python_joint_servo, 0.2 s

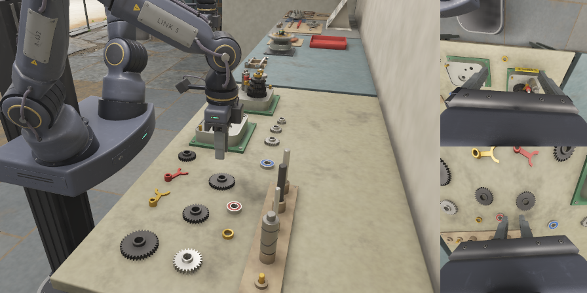R joints -15 34 -2 93 -21 60 21, 489 -138 971, 0 0 -100, -6 100 0, 24. L joints -5 -13 -22 113 -25 74 -11, 283 377 1068, 0 0 -100, 0 100 0, 110. Torso joints 517. Base. Camera 679 -784 1358, -25 84 -49, 96 29 0
right.servo_j([-0.260, 0.587, -0.037, 1.615, -0.366, 1.049, 0.374])
right.gripper.move(0.024)
left.servo_j([-0.088, -0.220, -0.380, 1.970, -0.433, 1.298, -0.186])
left.gripper.move(0.110)
torso.move(0.517)
base.move(0.000, 0.000, 0.000)

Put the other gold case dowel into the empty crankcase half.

right.servo_j([-0.177, 0.604, -0.084, 1.498, -0.333, 1.099, 0.374])
